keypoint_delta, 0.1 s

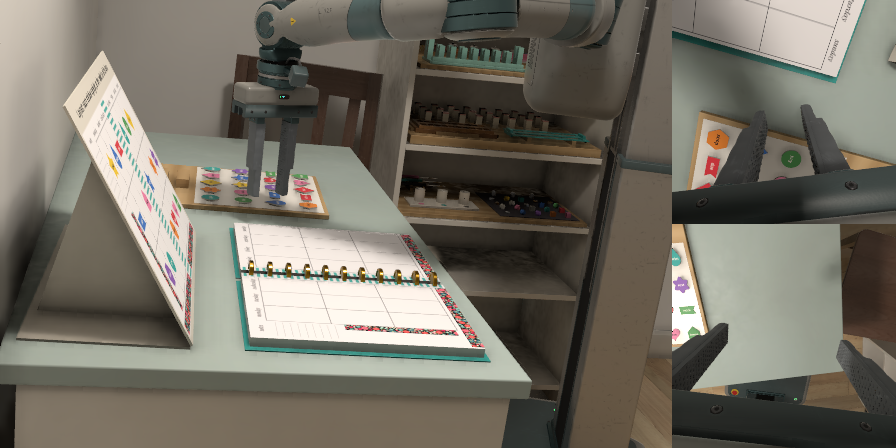R -83 246 2074, 0 100 0, 12 0 99, 128. L -62 420 1588, 0 100 -1, -85 0 -53, 40. Base. Camera 478, 3 28 96, 99 -11 0

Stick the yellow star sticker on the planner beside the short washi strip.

R500500500500501500500501500 L479501564495499511504499495 B500500500
